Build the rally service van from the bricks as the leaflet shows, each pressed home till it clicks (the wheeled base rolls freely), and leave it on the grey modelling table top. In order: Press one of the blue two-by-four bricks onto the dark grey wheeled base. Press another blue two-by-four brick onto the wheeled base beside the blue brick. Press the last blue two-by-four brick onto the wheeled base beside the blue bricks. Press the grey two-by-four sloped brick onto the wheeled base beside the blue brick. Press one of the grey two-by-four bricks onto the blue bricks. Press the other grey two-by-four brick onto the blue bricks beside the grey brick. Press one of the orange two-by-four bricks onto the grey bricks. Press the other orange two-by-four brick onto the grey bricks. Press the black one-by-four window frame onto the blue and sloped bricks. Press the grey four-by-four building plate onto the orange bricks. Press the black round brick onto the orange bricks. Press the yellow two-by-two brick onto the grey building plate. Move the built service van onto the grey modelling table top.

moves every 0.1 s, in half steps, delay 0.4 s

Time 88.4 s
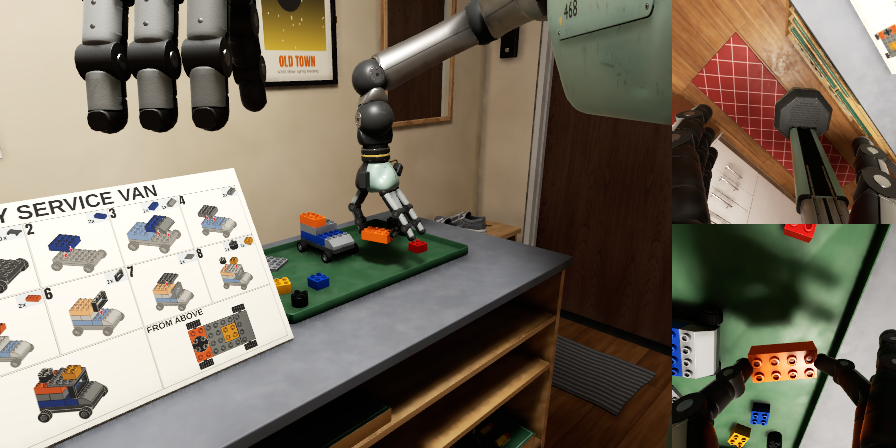C517 R517575490503600498581497441056t500462645i523589640m500536646r477588640e581472507 L482502319500600500510500600126t500576645i523426647m500426647r477426647e523416252

R440470565501516498500
R447484560500516500500r500496502e407508479
R454500550502514501500e406504476
R473514530504510501500e429504476
R495526506503506500500e447510480
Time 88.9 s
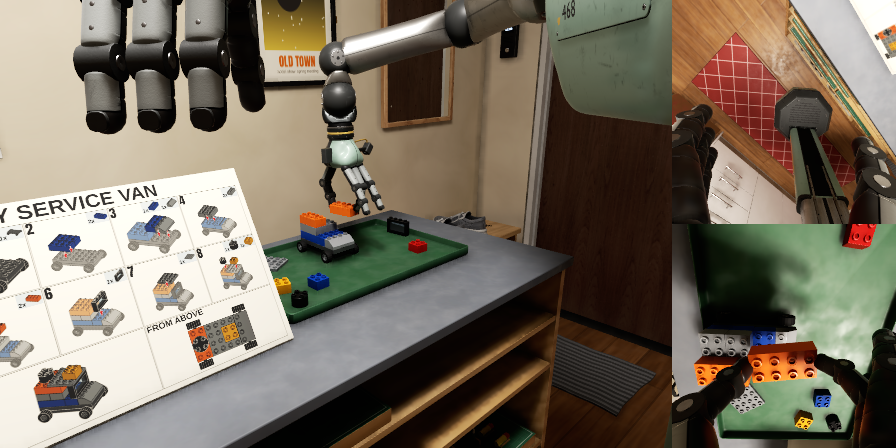C517 R499566510503600498571496430056t500462645i523586642m500536646r477582643e568473505 L482502320499600500510500600126t500576645i523426647m500426647r477426647e523416251

R505518497502504501500e460506486
Re463508488
R507500495
hold
hold
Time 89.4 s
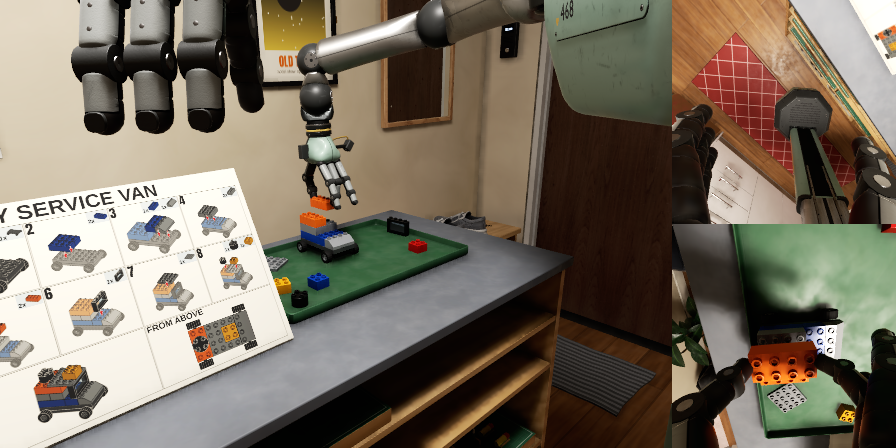C517 R490568520503600497564496423056t500462645i523586642m500536646r477579645e559472503 L481502320500600500510500600126t500576645i523426647m500426647r477426647e523417251

R504508495
R507516495499500502500
R507520495
R505520494
R503518493
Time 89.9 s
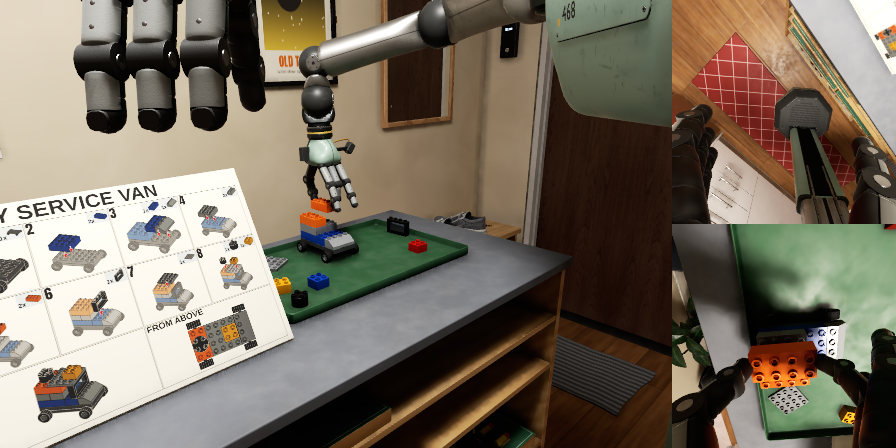C517 R491569520503600498563497423056t500462645i523586642m500536646r477579645e559473503 L482502320500600500510500600126t500576645i523426647m500426647r477426647e523417251

R503514493
R502508494
R504506495
R507506495
R507508495
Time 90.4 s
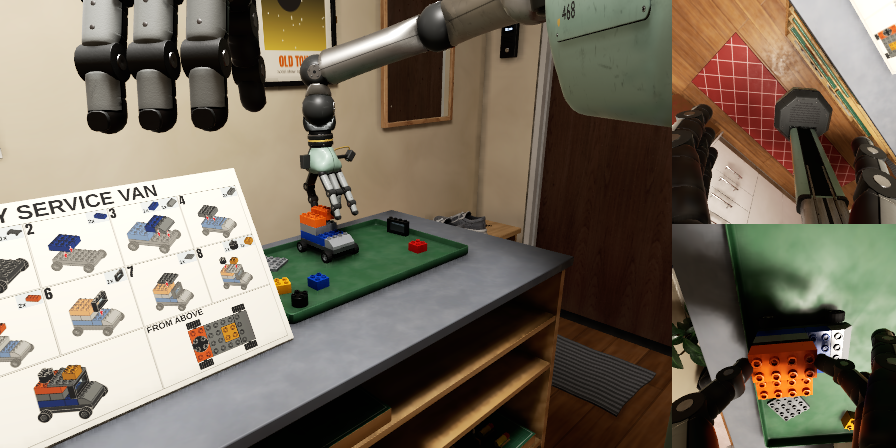C517 R491574519502600497563497423056t500462645i523586642m500536646r477579645e559475503 L482502320500600500510500600126t500576645i523426647m500426647r477426647e523417251

R507514495
R507522495
R507526495
R507532495
R505528497
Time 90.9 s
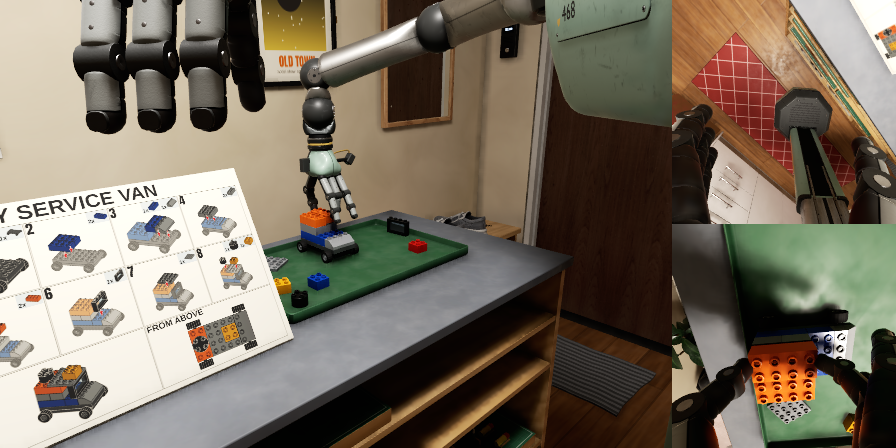C517 R490575519501600497563497423056t500462645i523586642m500536646r477579645e558475502 L482502319499600500510500600126t500576645i523426647m500426647r477426647e523417251

hold
R507518495
R507512495
R507510495
hold
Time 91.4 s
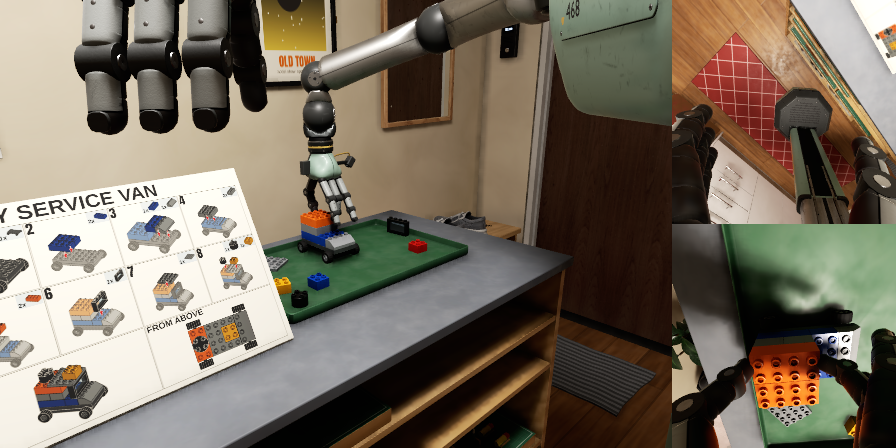C517 R490577519501600497563497423056t500464644i523586642m500538645r477579645e558476502 L482502319499600500510500600126t500576645i523426647m500426647r477426647e523416252

hold
hold
hold
hold
hold
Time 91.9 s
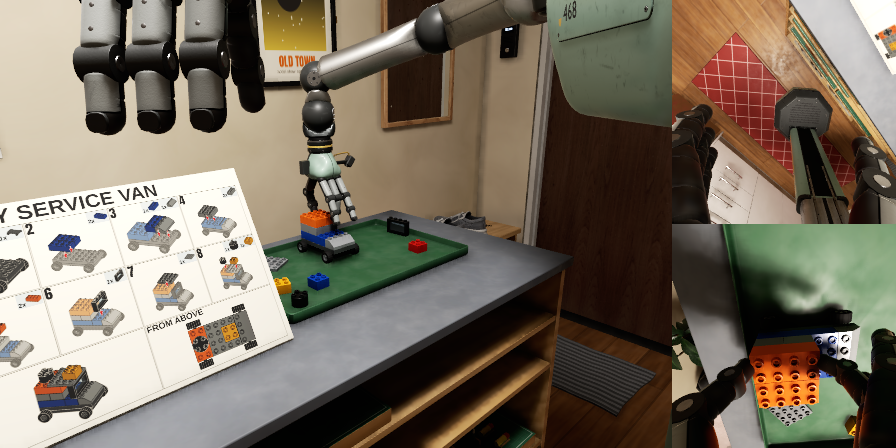C517 R490576519501600497563497423056t500464644i523586642m500538646r477579645e558476502 L482502319500600500510500600126t500576645i523426647m500426647r477426647e523417252

hold
hold
R507506495t500516497m500474495r500499500
R507502495t500501500m500497500r500499500
R507502495t500499500m500500501r500501500
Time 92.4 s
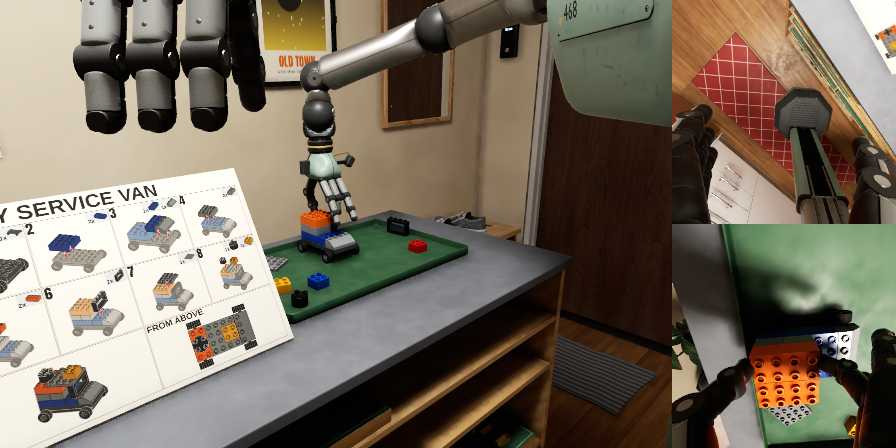C517 R490576519501600497563497423056t500464644i523586642m500538646r477579645e558476502 L482502319500600500510500600126t500576645i523426647m500426647r477426647e523417252

R507502495m500501500r500501500
Rt500499500
R507496495
R505470494t500496500m500503500
R508448496t500490500i500508494m500508500r500511494
